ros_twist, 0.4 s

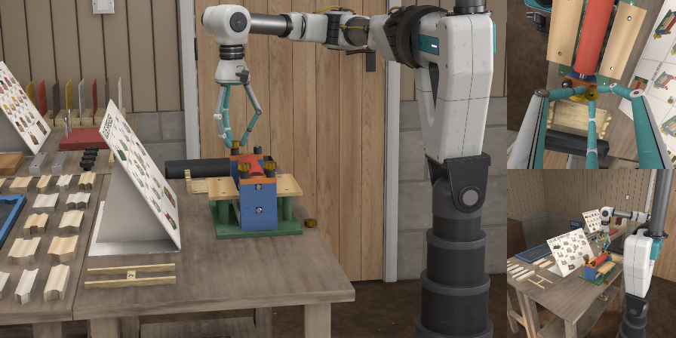R 414 -409 161, 0 0 -100, 96 -28 0, 23, tips 0 -18 199, 16 9 199, -14 10 199. Base. Camera 634 1594 588, -13 -96 -24, -99 14 -2

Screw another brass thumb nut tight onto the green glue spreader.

twist: {linear: {x: 0.000, y: 0.001, z: -0.001}, angular: {x: 0.00, y: 0.01, z: -2.24}}
gripper: {position: 0.008}
thumb: {thumb_x: 0.000, thumb_y: 0.000, thumb_z: 0.000}
index: {index_x: 0.000, index_y: 0.000, index_z: 0.000}
middle: {middle_x: -0.004, middle_y: 0.000, middle_z: 0.000}
cmd_vel: {linear: {x: 0.000, y: 0.000}, angular: {z: 0.000}}
